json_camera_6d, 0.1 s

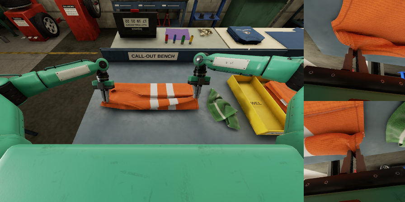R 272 -30 623, -1 94 33, 100 1 0, 8. L -285 -6 632, 0 94 33, 100 0 0, 8. Base. Head 0 56. Camera 1398, 0 -56 -83
{"right": {"position": [0.272, -0.030, 0.623], "rotation": [0.003, -0.331, 0.944, 1.000, 0.008, -0.001], "gripper": 0.008}, "left": {"position": [-0.285, -0.006, 0.632], "rotation": [0.005, -0.332, 0.943, 1.000, 0.003, -0.004], "gripper": 0.008}, "base": [0.000, 0.000, 0.000], "head": [0.001, 0.978]}

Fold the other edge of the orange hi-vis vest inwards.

{"right": {"position": [0.272, -0.039, 0.641], "rotation": [0.003, -0.269, 0.963, 1.000, 0.009, -0.001], "gripper": 0.006}, "left": {"position": [-0.286, -0.010, 0.641], "rotation": [0.002, -0.264, 0.965, 1.000, 0.005, 0.000], "gripper": 0.006}, "base": [0.000, 0.000, 0.000], "head": [0.000, 0.977]}
